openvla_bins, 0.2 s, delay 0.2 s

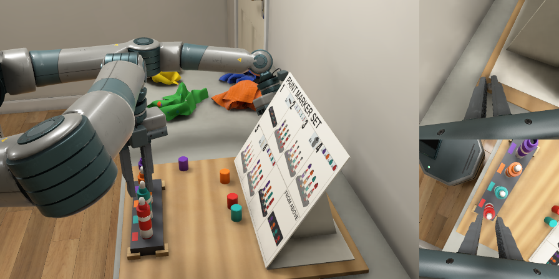R -146 100 980, 4 86 50, 89 -26 37, 27. L 247 15 1352, 39 92 0, -79 33 -52, 10. Camera 746, -4 -86 -50

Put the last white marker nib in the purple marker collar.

128 128 128 128 128 128 55 128 126 128 128 128 128 1
